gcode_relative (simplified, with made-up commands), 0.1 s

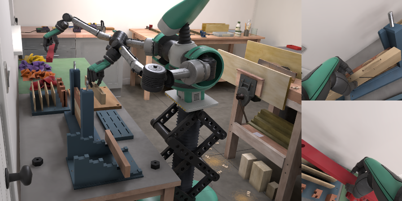R 665 -533 305, 0 1 -100, 99 -12 0, 15, tips 15 25 124, 15 66 125, 7 45 63, -10 43 56, -22 42 51. L 504 -28 244, 8 1 -100, -99 -8 -8, 6, tips 15 -31 124, 16 -59 125, 7 -45 62, -10 -42 56, -22 -41 51. Base. Camera 794 1398 737, -36 -86 -36, -93 36 6

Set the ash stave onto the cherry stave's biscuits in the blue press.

T1 G91 G1 X0.0 Y0.0 Z0.0 A0.0 B0.0 C0.0 S0.3
T2 G91 G1 X3.1 Y-3.0 Z0.1 A0.0 B0.0 C0.0 S0.0
